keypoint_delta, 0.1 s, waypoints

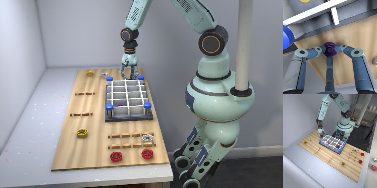R -61 645 1476, 0 100 0, -73 0 68, 28, tips 0 -21 146, 19 11 146, -20 11 146. Base. Camera 685, 0 45 89, 100 0 0

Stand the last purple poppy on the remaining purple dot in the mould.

R501497499487501511509501491t500502499i495497498m504498499 B500500500
